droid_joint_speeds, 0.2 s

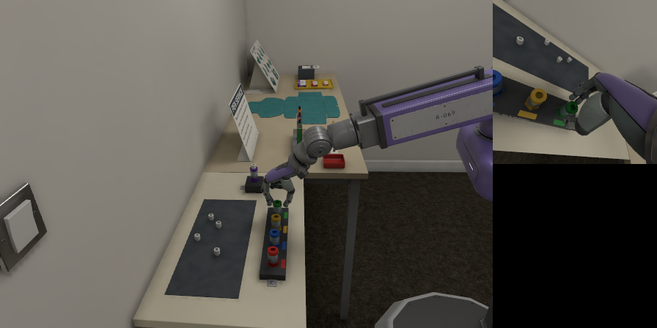R joints -15 75 27 -20 -43 32, 634 128 65, -1 -1 -100, 99 -11 -1, 32, tips 15 24 122, 24 71 123, 7 71 123, -9 31 79, -18 32 70. Torso joints 697. Base. Camera 423 1030 671, 28 -84 -46, -96 -29 -6

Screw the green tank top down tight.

[0.39, 0.01, 0.014, 1.92, 0.09, -3.16, 0.66, 0.000, 0.000, 0.000, 0.000, 0.000, 0.000, 0.000, 0.000, 0.000, 0.000, 0.000, 0.000, 0.000, 0.000, 0.000, 0.000, 0.000, 0.000, 0.00]
